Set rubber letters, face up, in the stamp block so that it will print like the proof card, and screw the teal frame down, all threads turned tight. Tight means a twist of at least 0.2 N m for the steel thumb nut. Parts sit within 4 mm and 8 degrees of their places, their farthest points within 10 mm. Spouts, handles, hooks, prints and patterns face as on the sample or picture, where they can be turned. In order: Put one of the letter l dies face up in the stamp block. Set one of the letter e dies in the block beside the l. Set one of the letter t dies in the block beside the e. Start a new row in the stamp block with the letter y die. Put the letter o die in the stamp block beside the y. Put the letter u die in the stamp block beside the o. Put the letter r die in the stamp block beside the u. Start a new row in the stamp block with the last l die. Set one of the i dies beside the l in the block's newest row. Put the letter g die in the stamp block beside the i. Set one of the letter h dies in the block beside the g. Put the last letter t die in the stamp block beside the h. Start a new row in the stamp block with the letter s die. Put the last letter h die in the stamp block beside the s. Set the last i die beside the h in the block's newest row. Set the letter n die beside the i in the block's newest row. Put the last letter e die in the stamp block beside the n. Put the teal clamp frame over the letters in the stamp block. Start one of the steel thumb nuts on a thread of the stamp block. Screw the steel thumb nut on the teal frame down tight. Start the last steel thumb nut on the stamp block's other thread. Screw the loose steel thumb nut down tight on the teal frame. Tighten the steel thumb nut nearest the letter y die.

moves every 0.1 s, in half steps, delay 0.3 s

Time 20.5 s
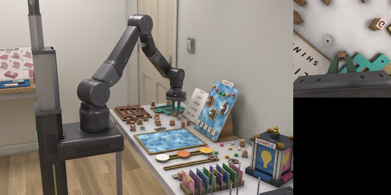C515 R542651706500600500406500535019e491520677

R469446510500488500500
R442460520500478500500
R421476526500470500500
R403490534500464500500
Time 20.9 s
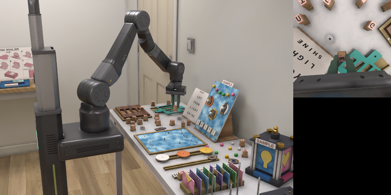C515 R540640707500600500405500532019e484513673

R393496537501460502500
R389498539501458502500
R391498538500458500500
R395500536500460500500
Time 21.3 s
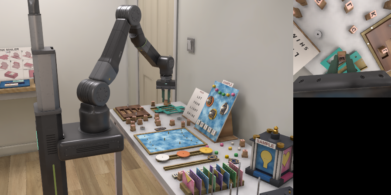C515 R519636715500600500400500505019e472508675

R403504531501464502500
R426510524501472502500
R452516517501482502500
R475516509501490502500
